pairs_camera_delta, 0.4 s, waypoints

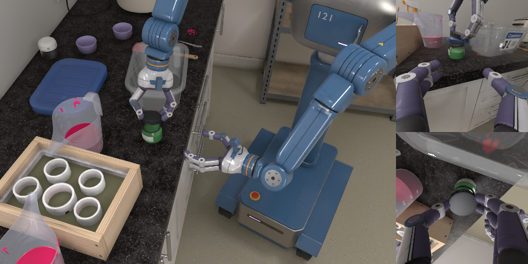R -130 -50 1052, -16 81 56, 94 -5 35, 44, tips 0 -30 145, 12 30 146, -12 32 146. L 1 37 1053, -86 -32 41, 51 -63 59, 80, tips 0 49 145, 12 -48 147, -12 -48 147. Camera 836, 3 -67 -74

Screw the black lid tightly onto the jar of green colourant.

R: position x=-5 y=+10 z=+3 rotation rx=+0.0 ry=+0.2 rz=+0.0 grip=-14 thumb thumb_x=+0 thumb_y=+35 thumb_z=-15 index index_x=+0 index_y=-28 index_z=-9 middle middle_x=+0 middle_y=-30 middle_z=-9 | L: position x=+0 y=+0 z=+0 rotation rx=+0.6 ry=-0.4 rz=+0.1 grip=+1 thumb thumb_x=+0 thumb_y=+0 thumb_z=+0 index index_x=+0 index_y=-1 index_z=+0 middle middle_x=+0 middle_y=-1 middle_z=+0
